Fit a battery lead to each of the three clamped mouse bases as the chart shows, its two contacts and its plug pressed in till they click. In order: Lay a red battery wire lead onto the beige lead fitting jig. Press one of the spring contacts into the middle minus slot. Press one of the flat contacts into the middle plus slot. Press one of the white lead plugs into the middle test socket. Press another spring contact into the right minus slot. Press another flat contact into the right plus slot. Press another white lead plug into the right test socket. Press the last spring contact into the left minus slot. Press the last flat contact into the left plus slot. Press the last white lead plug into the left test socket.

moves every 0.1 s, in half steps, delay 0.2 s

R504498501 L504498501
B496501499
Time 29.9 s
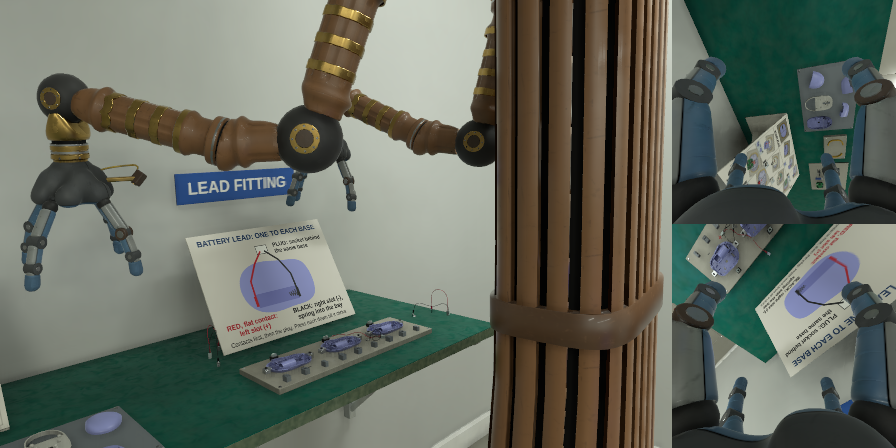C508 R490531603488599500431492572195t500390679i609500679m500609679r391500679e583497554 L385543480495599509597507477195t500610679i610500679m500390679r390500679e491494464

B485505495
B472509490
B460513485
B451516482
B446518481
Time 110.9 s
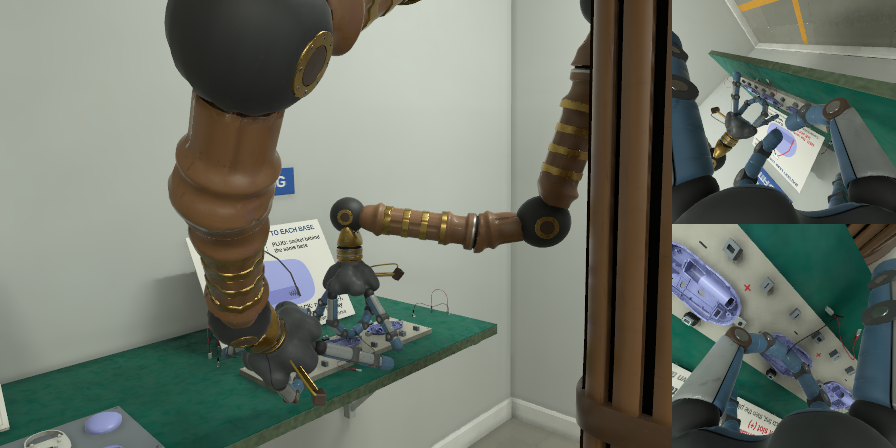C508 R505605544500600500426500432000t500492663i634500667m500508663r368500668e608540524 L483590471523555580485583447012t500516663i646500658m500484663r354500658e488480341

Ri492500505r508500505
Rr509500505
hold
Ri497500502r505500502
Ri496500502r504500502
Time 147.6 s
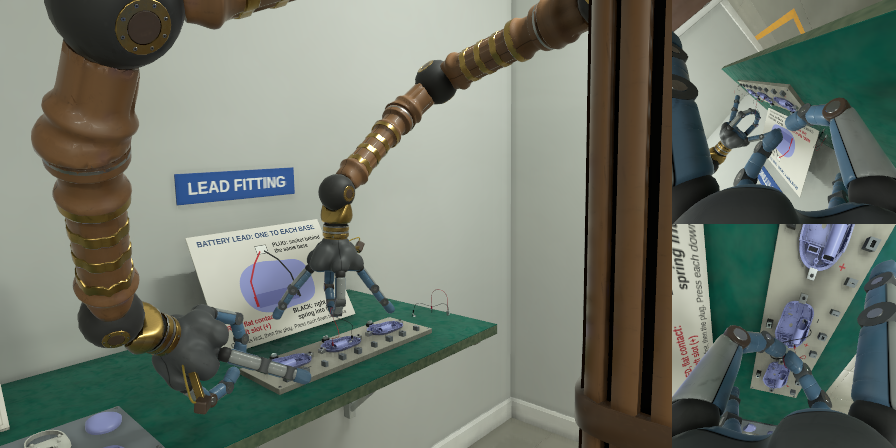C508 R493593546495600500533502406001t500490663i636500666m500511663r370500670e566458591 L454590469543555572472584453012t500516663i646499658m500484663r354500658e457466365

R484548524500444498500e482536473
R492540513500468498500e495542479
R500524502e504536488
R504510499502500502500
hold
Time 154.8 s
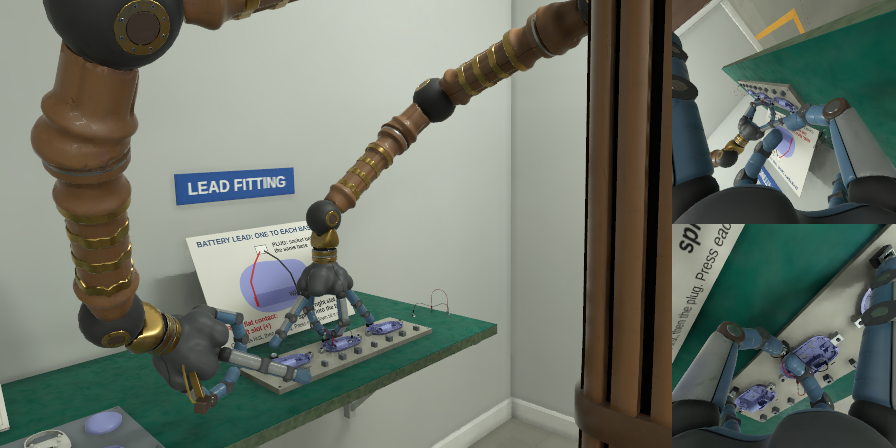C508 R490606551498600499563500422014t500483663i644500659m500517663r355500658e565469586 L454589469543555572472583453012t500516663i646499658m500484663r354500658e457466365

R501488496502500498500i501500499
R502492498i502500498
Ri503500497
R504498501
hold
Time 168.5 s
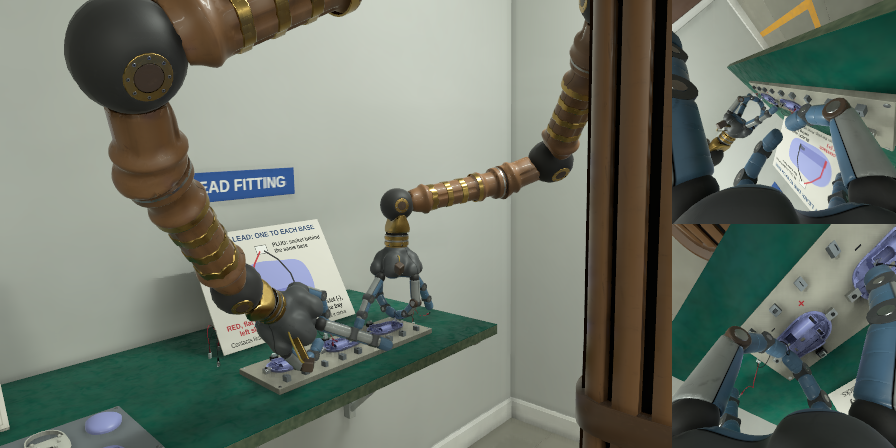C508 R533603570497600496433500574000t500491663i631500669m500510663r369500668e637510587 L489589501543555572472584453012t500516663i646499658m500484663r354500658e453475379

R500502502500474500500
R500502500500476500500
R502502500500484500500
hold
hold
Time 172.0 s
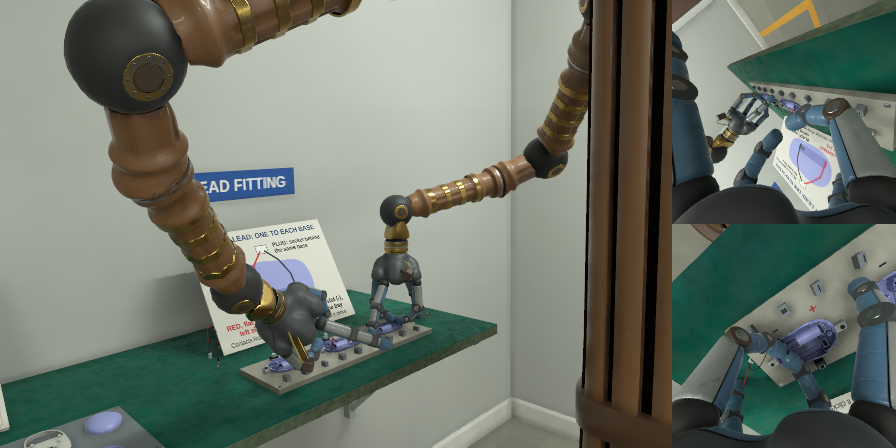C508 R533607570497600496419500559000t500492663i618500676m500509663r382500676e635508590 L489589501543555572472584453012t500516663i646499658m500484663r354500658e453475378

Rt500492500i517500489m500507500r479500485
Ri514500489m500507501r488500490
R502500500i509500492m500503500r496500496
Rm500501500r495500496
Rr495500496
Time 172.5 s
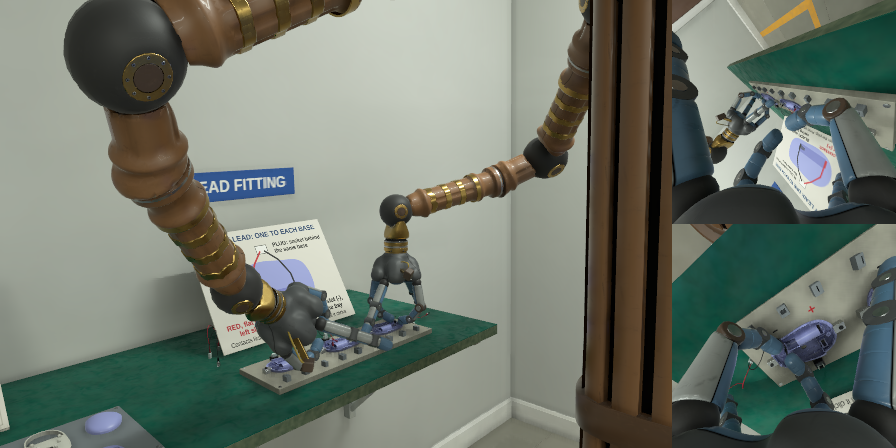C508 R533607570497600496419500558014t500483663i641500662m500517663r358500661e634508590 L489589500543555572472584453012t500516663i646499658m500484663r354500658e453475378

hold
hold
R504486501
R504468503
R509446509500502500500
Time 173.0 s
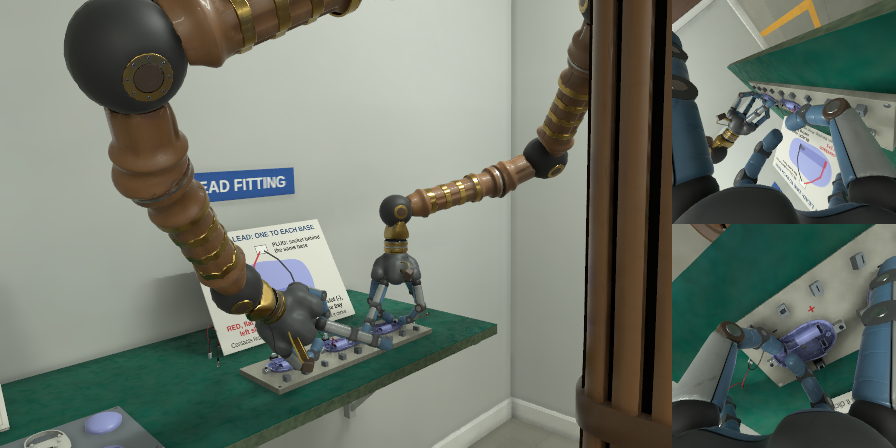C508 R533606570497600496419500559014t500483663i641500662m500517663r355500659e635507590 L489589501543555572472584453012t500516663i646499658m500484663r354500658e453475378

R521436521500506500500e521474521
R541450549500514500500e544474519
R562474576500522500500e563480511
R572492587500526500500e570486504
R574500590500526498500e565488497
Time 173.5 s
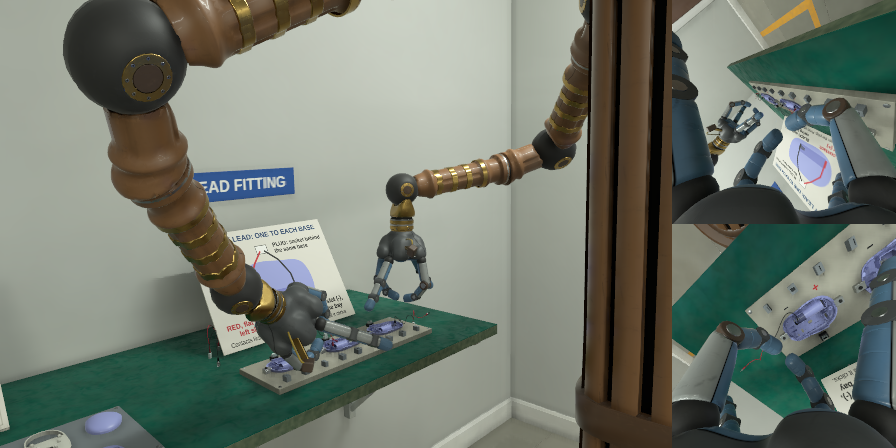C508 R541594581496600497425499567014t500483663i641500662m500517663r355500659e646502594 L489590500543555572472584453012t500516663i646499658m500484663r354500658e453475378

R570506585500524498500e557490494
R563516578500522500500e546494493
R541536551500514500500
R521550523500508498500
R507544505
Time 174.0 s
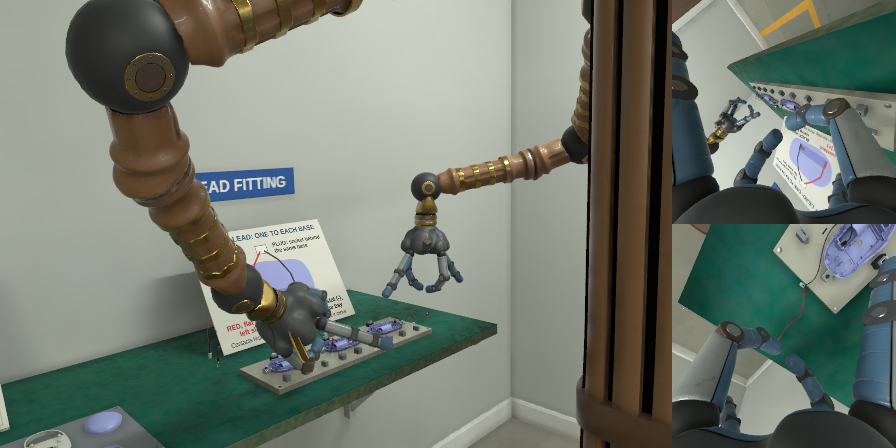C508 R558598602496600497441500581014t500483663i641500662m500517663r355500659e661500592 L490589501543555572472583453012t500516663i646499658m500484663r354500658e453475378

R502528498502500500500
R500512498
hold
hold
hold
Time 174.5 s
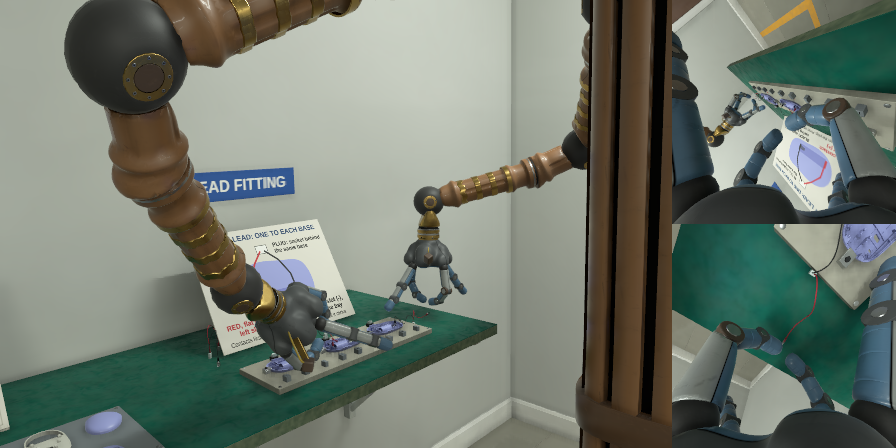C508 R559605603496600497442500581014t500483663i641500662m500517663r355500659e660503590 L489589501543555572472583453012t500516663i646499658m500484663r354500658e453475378

R502506500
R500516500
R500526498
R500530498
R500526498
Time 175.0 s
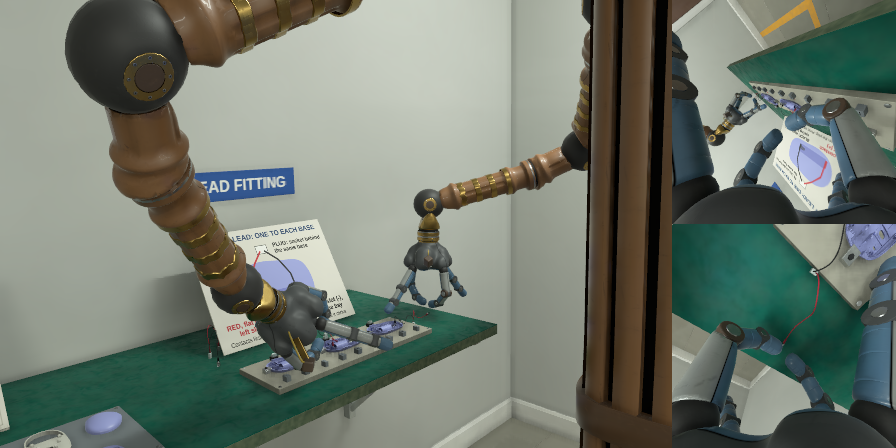C508 R558609603496600497442500581014t500483663i641500662m500517663r355500659e659504589 L490589501543555572472583453012t500516663i646499658m500484663r354500658e453475379

R502520498e490504501
R504512501
R502506500i507500494
Ri507500494
hold
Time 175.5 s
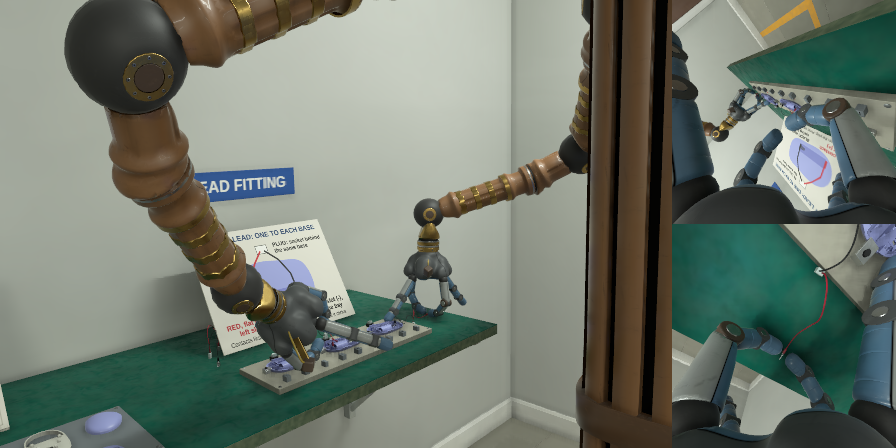C508 R558614603496600497442500581014t500483663i643500660m500517663r355500659e657506588 L490589501543555572472583453012t500516663i646499658m500484663r354500658e453475378

Ri502500498
R502498498i499500501
Ri498500502
hold
hold
R502500498
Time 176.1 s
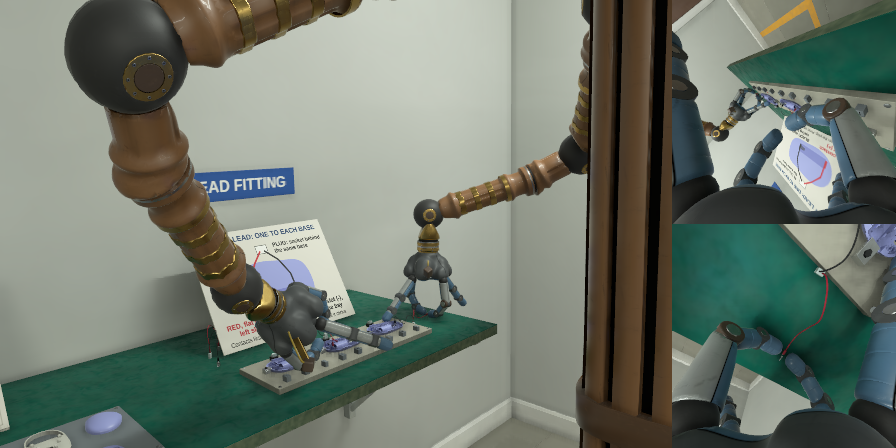C508 R558614603496600497442500581014t500483663i647500657m500517663r355500659e657506588 L490589501543555572472583453012t500516663i646499658m500484663r354500658e453475378

Ri499500501
R502500500
R502500500
Ri499499500
Rt500501500i499500501
Rt500505500m500495500
Ri501500499
Rt500505500m500495500
Rt500505500m500495500
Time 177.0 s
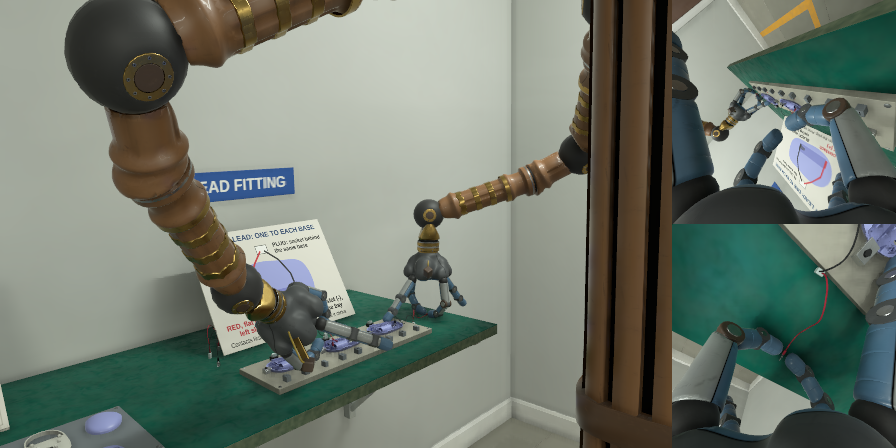C508 R558614603496600497442500581009t500486663i645500658m500515663r355500659e657506588 L490589501543555572472583453012t500516663i646499658m500484663r354500658e453475378

Rt500505500m500495500
Rt500505500m500495500
Rt500500499m500499498r499500499
Rt500501498i498500502m500497497r502500502
Ri496500503r504500504
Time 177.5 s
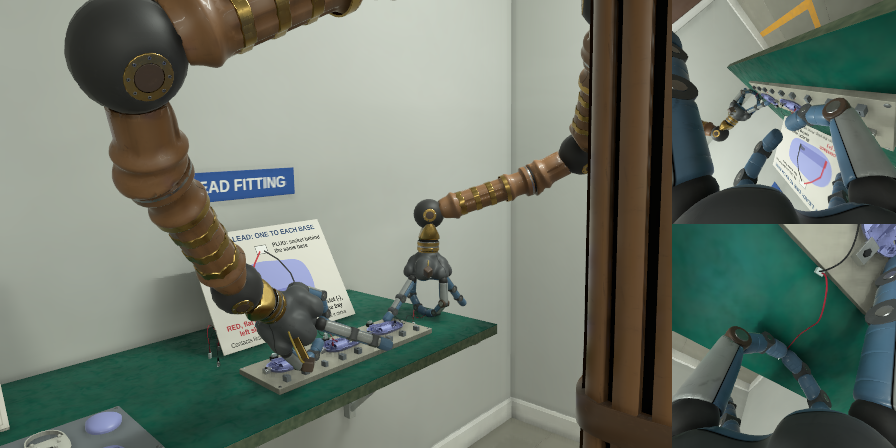C508 R558614603496600497442500581000t500492663i644500659m500509664r355500659e657506588 L490589501543555572472583453012t500516663i646499658m500484663r354500658e453475378

Rt500503499i494500505m500496498r505500504
Ri493500505r505500504
Ri492500506r504500503
Rm500496497r505500504
R502498500i492500506
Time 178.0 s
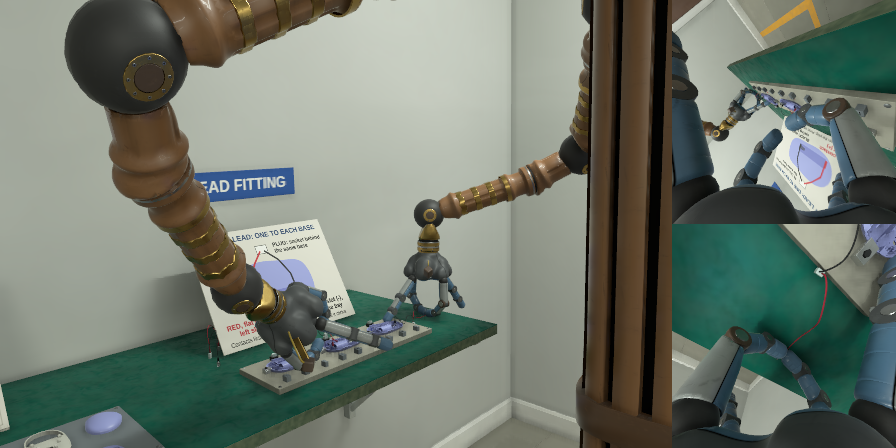C508 R558614603496600497442500581000t500492663i643500660m500509663r361500664e658506588 L490589501543555572472583453012t500516663i646499658m500484663r354500658e453475378

R504496501
R502484498
R501470494i492500506r499500499
R500452488503504496500t500501499i493500505m500496498
R497432477503506494500
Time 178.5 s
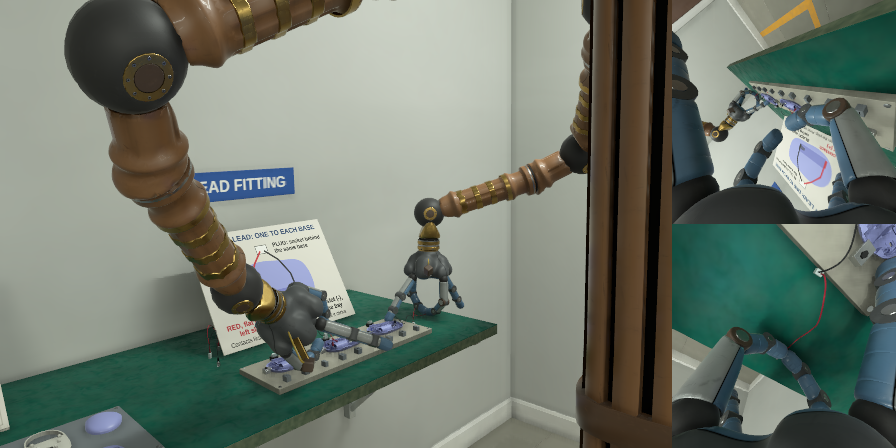C508 R558611603496600497442500581000t500493663i636500665m500509663r366500667e659505589 L489590501543555572472583453012t500516663i646499658m500484663r354500658e453475378

R494420469503510496500i498500501r501500500e498480516
R491420466503516496500r502500501
R487424462501524496500
R485430453498534498500m500497497r502500502
R483432451500542498500
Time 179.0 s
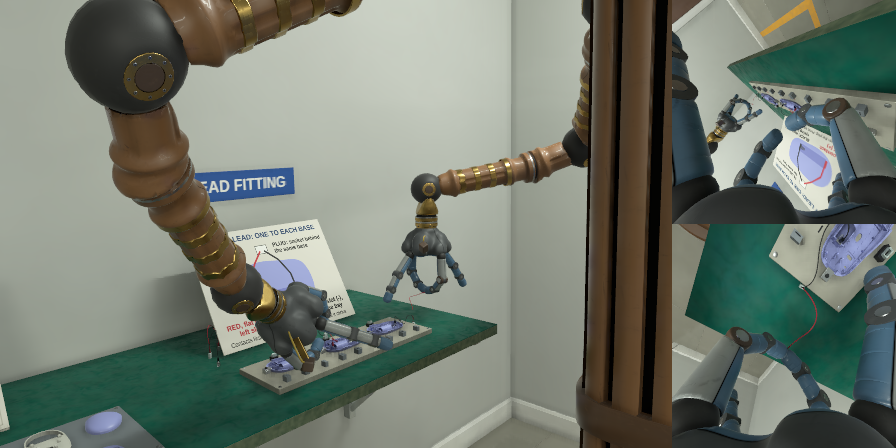C508 R557592596499600500451499587000t500492663i631500669m500509663r366500667e660502591 L490589501543555572472584453012t500516663i646499658m500484663r354500658e453475378

R482434447500548498500m500496497r503500502e476524486
R482442441498550500500i499500501r500500499e475530480
R487454435498550500500r499500499e476538470
R492470430500548500500r502500501e477544462
R499488425500544500500e483538465
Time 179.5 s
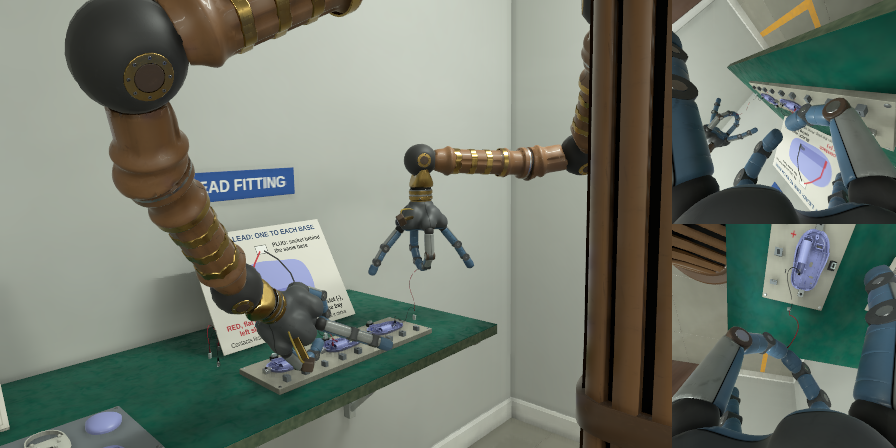C508 R552574581500600500492500600000t500493663i631500669m500509663r369500669e656510585 L489589501543555572472584453012t500516663i646499658m500484663r354500658e453475379

R503498424500540500500e486520482
R505500426500540500500e485512490
R507500428498540500500e485508494
R507500426498538500500e484518484
R505502428498538500500e485532463
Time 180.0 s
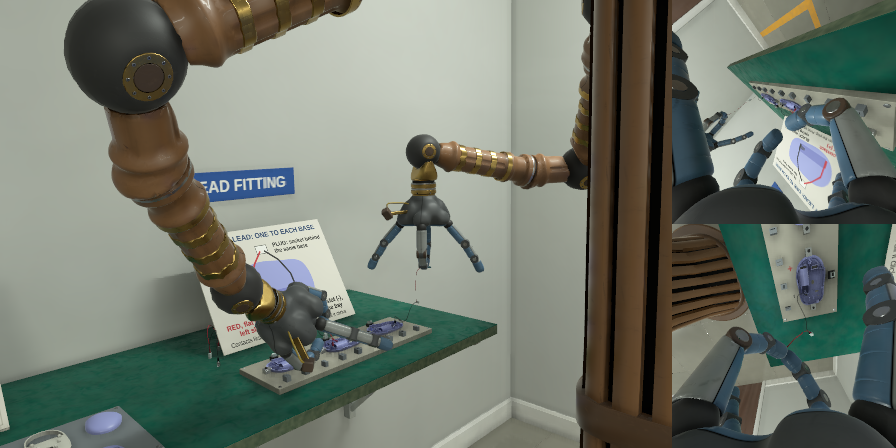C508 R551572561499600501533500594000t500493663i630500670m500509663r371500670e653516579 L489589500543555572472584453012t500516663i646499658m500484663r354500658e453475379

R504506430500536500500
R504516446500528500500
R502528470
R497536490498504498500
R492540501
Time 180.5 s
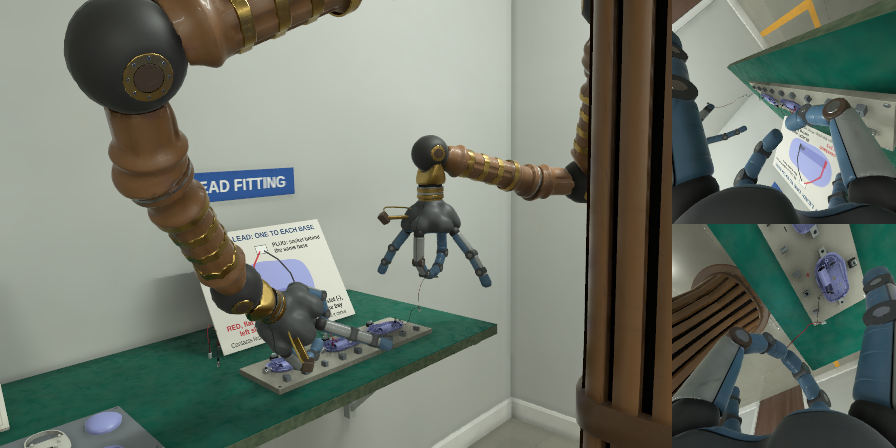C508 R552575544500600500561500579000t500492663i630500670m500509663r371500670e651524569 L489589500543555572472584453012t500516663i646499658m500484663r354500658e453475379

R482536510
R469528518
R465520519
R474512514e479500505
R489506508
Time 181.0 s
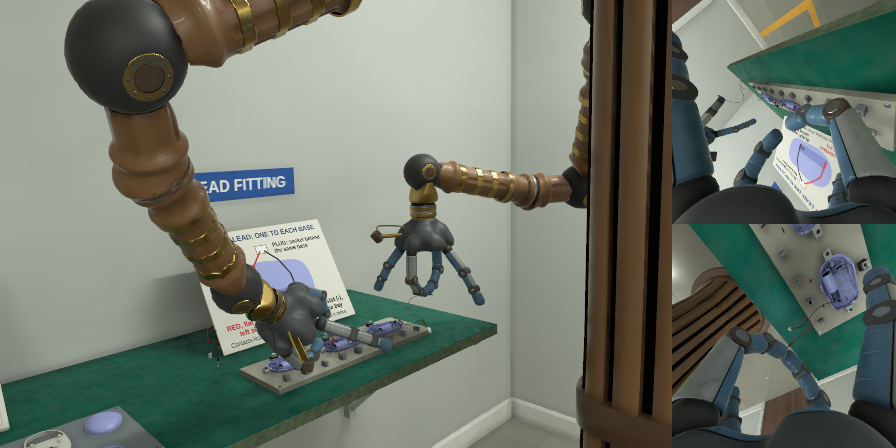C508 R546584546501600499562500579000t500492663i630500670m500509663r371500670e646526567 L489589501543555572472583453012t500516663i646499658m500484663r354500658e453475379

R499502504
hold
R502498500502500502500
R502498500
hold
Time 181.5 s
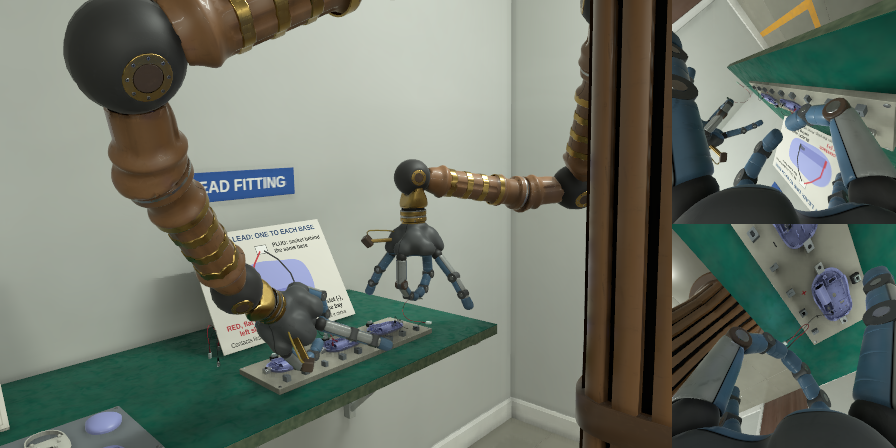C508 R543586547501600500562500579000t500492663i630500670m500509663r371500670e644526568 L490589501543555572472584453012t500516663i646499658m500484663r354500658e453475379

hold
hold
hold
hold
hold
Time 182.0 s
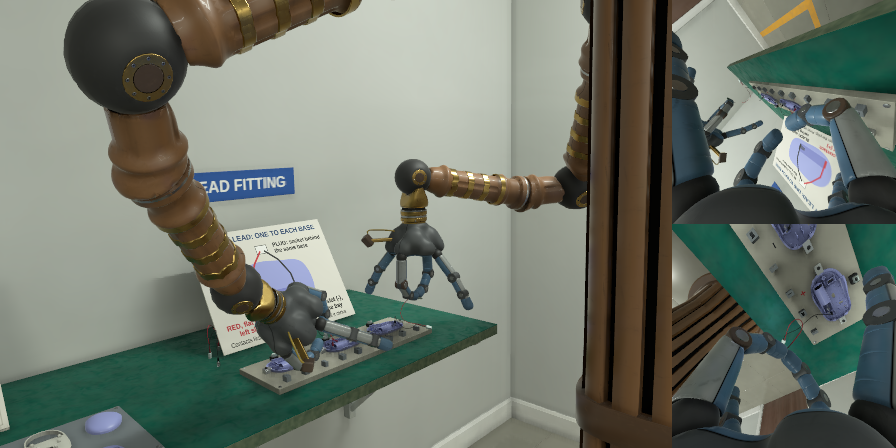C508 R543586547500600500562500579000t500492663i630500670m500509663r371500670e644526568 L489590501543555572472584453012t500516663i646499658m500484663r354500658e453475379

hold
hold
hold
hold
hold
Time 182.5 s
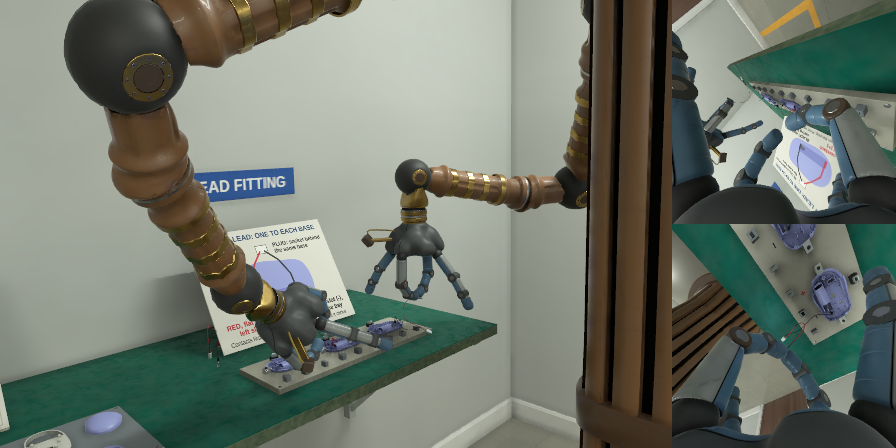C508 R543586547500600500562500579000t500492663i630500670m500509663r371500670e644526568 L489589501543555572472584453012t500516663i646499658m500484663r354500658e453475379

hold
hold
hold
hold
hold
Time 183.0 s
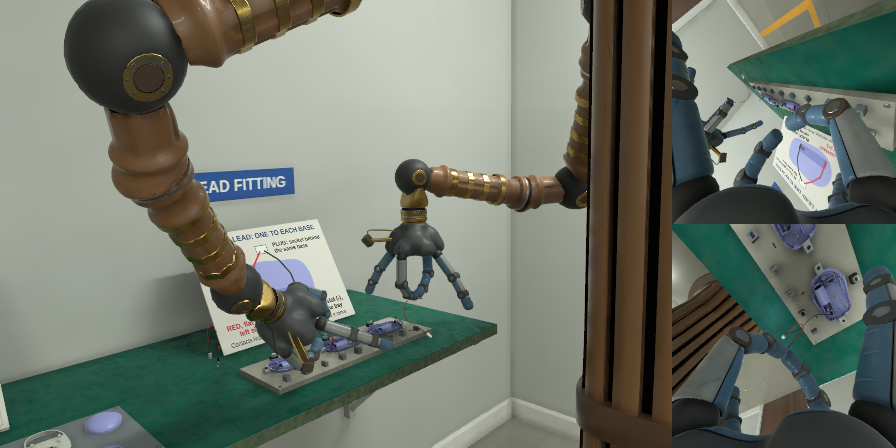C508 R543586547500600500562500579000t500492663i630500670m500509663r371500670e645526568 L489589501543555572472584453012t500516663i646499658m500484663r354500658e453475379

hold
hold
hold
hold
hold
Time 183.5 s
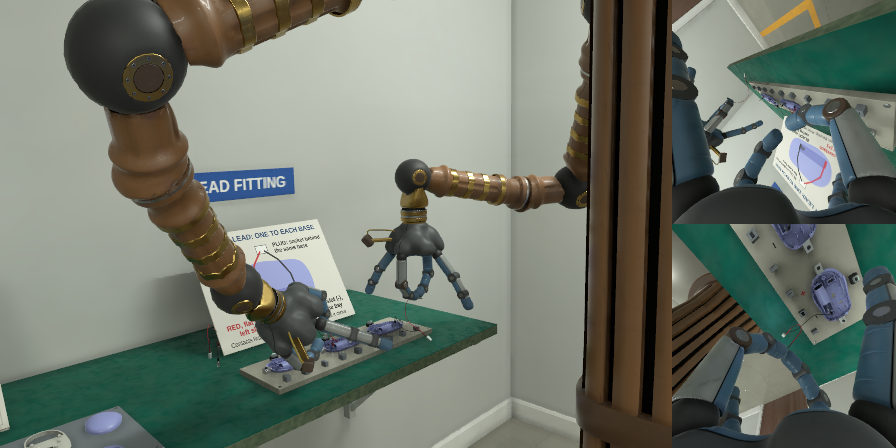C508 R543586547500600500562500579000t500492663i630500670m500509663r371500670e645526568 L489589501543555572472584453012t500516663i646499658m500484663r354500658e453475379

hold
hold
hold
hold
Ri499500501m500495496
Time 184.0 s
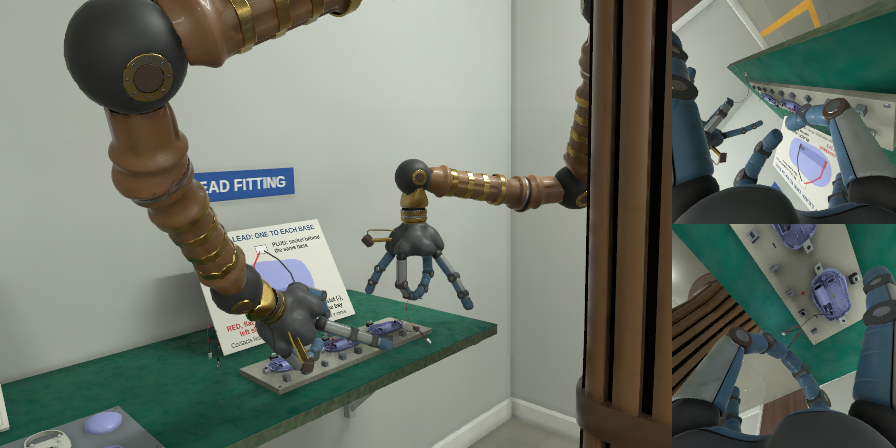C508 R543586547500600500562500579000t500492663i630500670m500509663r371500670e645526568 L489589501543555572472584453012t500516663i646499658m500484663r354500658e453475379

hold
hold
hold
hold
hold
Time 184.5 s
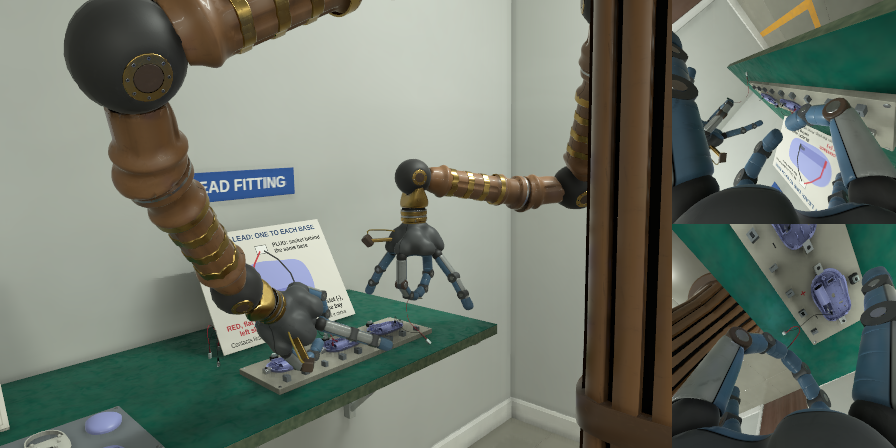C508 R543586547500600500562500579000t500492663i629500670m500509663r371500670e645526568 L489589501543555572472584453012t500516663i646499658m500484663r354500658e453475379

hold
hold
hold
hold
R502500500500504500500
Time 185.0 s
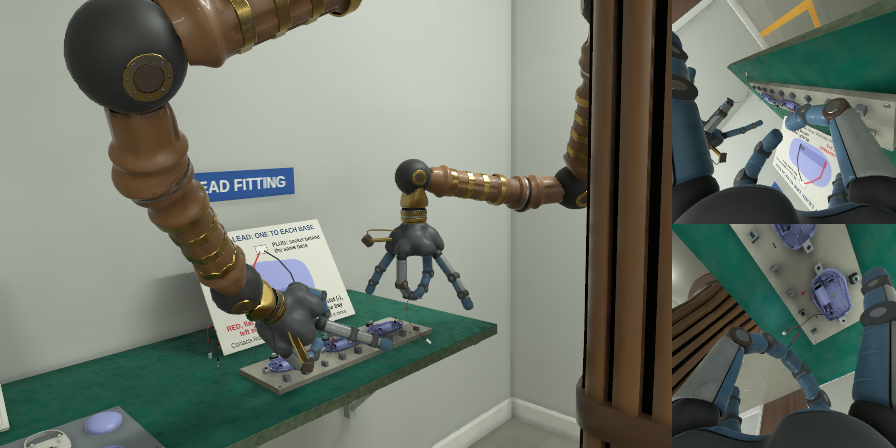C508 R543586547500600500562500579000t500492663i629500671m500509663r371500670e645526568 L489589501543555572472584453012t500516663i646499658m500484663r354500658e453475379

R493506505500524500500m500494495r502500501 L505496507498494500500
R486510510500546502500t500502499i498500501r504500502 L506492515492486501500
R484512512500556502500i497500501r505500503 L508486525485474504500
R486512512500554500500i497500502r505500503e483528451 L511480534481462503500
R493506505502534500500i496500502r504500502e486514474 L513478538481456503500
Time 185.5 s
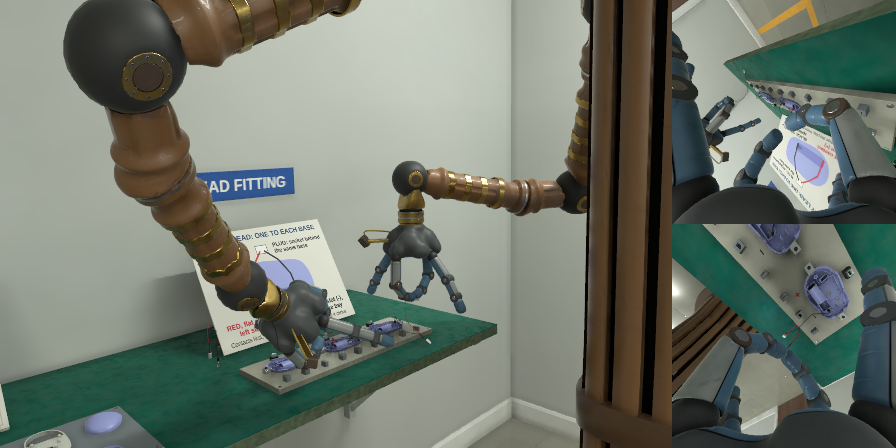C508 R540587549500600500579500562000t500492663i628500671m500508663r373500671e643531559 L490589503537558572476581447012t500516663i646499658m500484663r354500658e451473380

R500502502i495500502 L514478541485454506500
Ri497500501m500493495r502500501 L518480545489452504500
R502498498i498500501 L521482548491450505500
L527486552495452505500e550602517
L530490555499456506500
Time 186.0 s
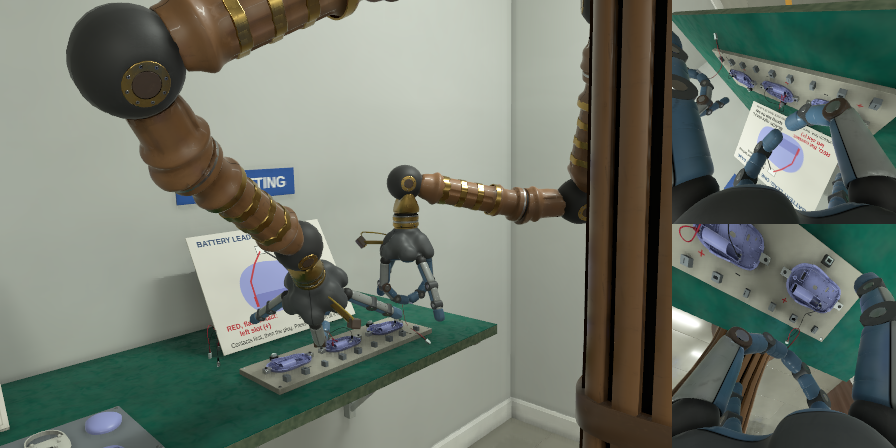C508 R538589550500600500590500544000t500492663i622500674m500508663r378500674e642533556 L492584514504569572500572431012t500516663i646499658m500484663r354500658e454483383

L535498554501468504500
L535504550502482502500
L529506537502492502500
L521506521500496502500
L511502508
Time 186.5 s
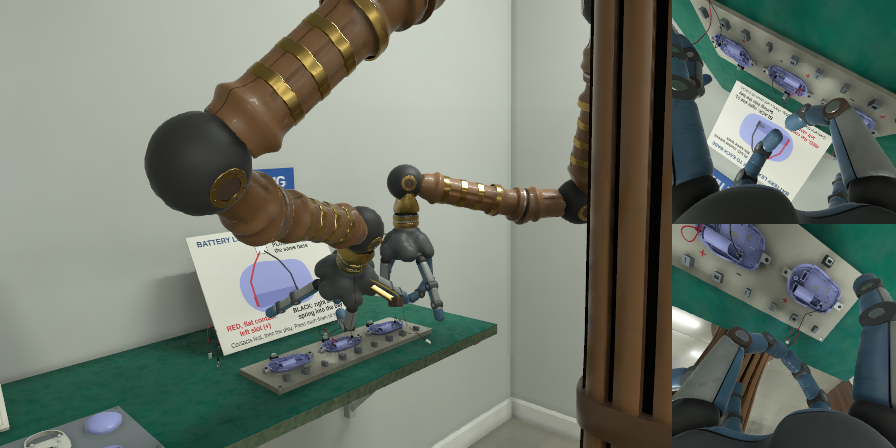C508 R538589550500600500590500544000t500492663i621501674m500508663r379500674e642533556 L499583528482570569518572433012t500516663i646499658m500484663r354500658e467505391

L504500501
hold
hold
L503500505
L505500509
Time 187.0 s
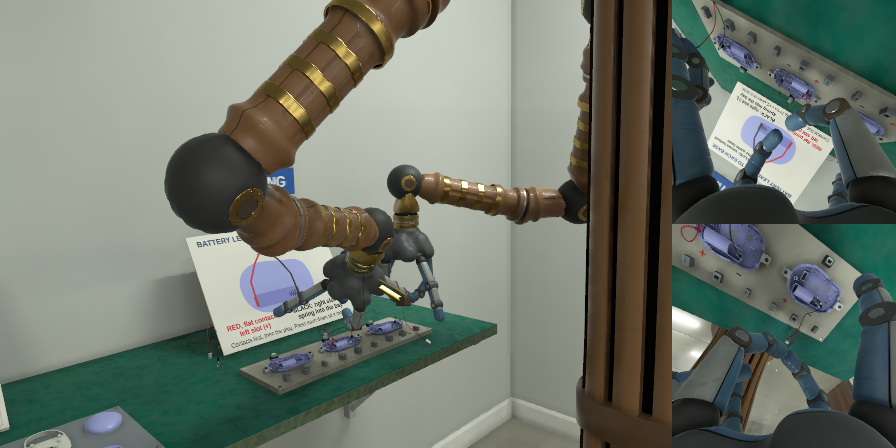C508 R538589550500600500590500544000t500492663i621501674m500508663r379500674e642533556 L501584530481570569519572433012t500516663i646499658m500484663r354500658e468507393

L508502513
L512504518
L513504522
L513504522
L511504520
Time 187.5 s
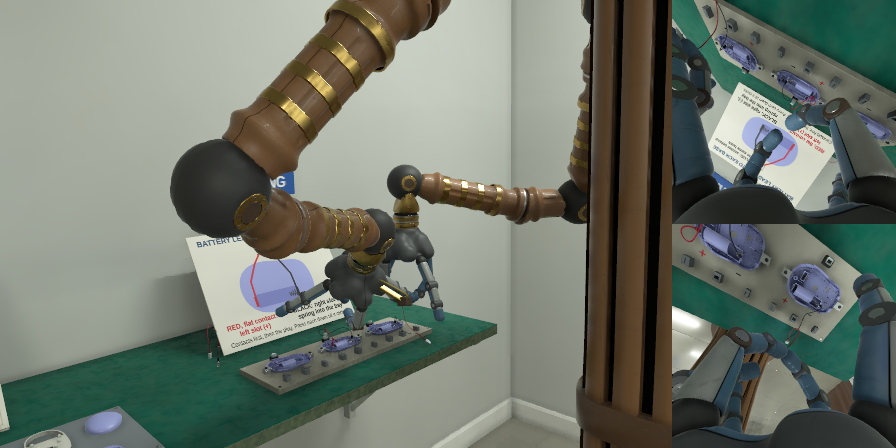C508 R538589550500600500590500544000t500492663i621501674m500508663r379500674e642533556 L502585534481570569519572433012t500516663i646499658m500484663r354500658e469510397

L510504518
L508508511
L505512505
L502514500
L502514500i501501499
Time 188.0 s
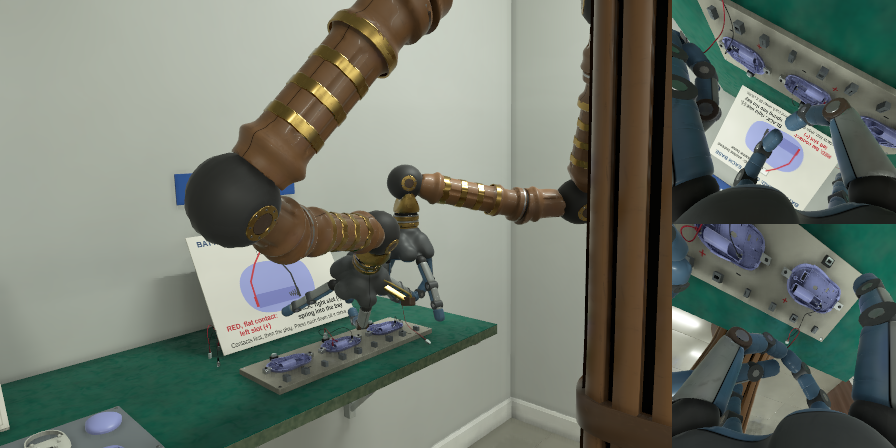C508 R538589550500600500590500544000t500492663i621501674m500508663r379500674e642533556 L504587539481570569519571433012t500516663i646499658m500484663r354500658e471513401

L500514502i501501499
L500514502
L499514504
L499512504i497502503
L499512506i496502504
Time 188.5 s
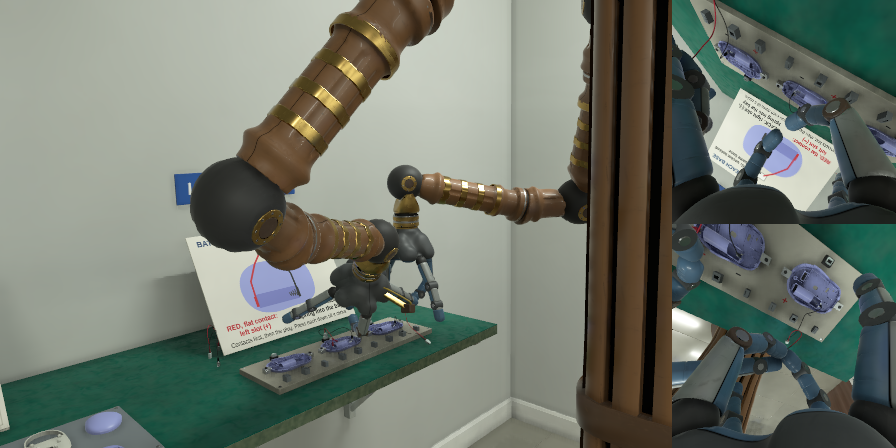C508 R538589550500600501590500544000t500492663i621501674m500508663r379500674e642533556 L504591539482570569519572433012t500516663i650499654m500484663r354500658e472514401

L499512508i493502506
L497508510i491501508
L495504509i491500508
L495502507i493499507
Rt500506495m500495496 L497500506
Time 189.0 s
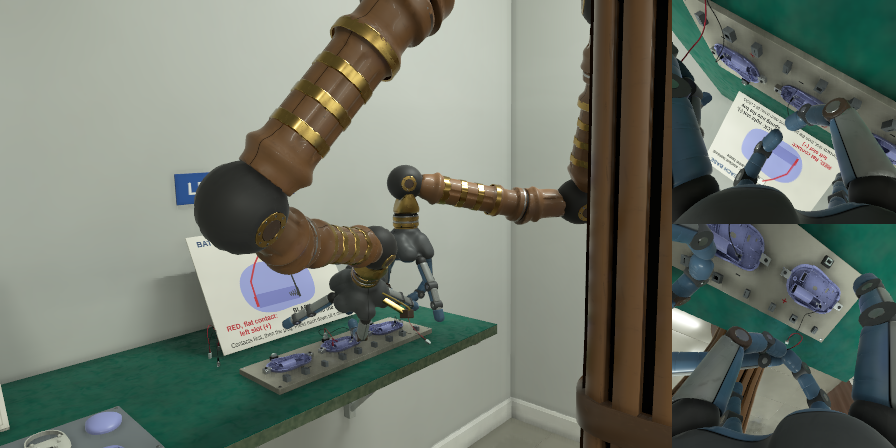C508 R538589550500600501590500544000t500490665i621501674m500508663r379500674e642533556 L504594541482570569519572433012t500516663i650502653m500484663r354500658e473515403

L497500504i492498507
hold
Li491498508
Li489498509
Li490497509
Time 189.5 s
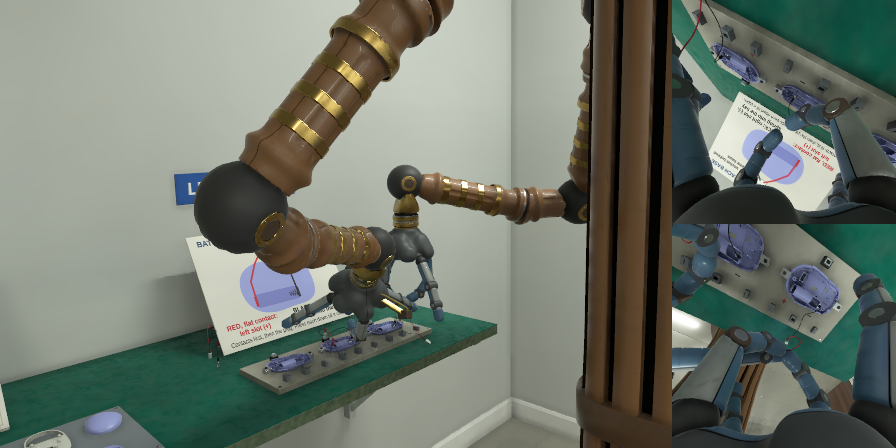C508 R538589551500600501590500544000t500490665i621501674m500508663r379500674e642533556 L504594542483570569518572433012t500516663i649501654m500484663r354500658e472515403

hold
Li490497509
L498498500i488497510
L501498496
L502498488i488498510
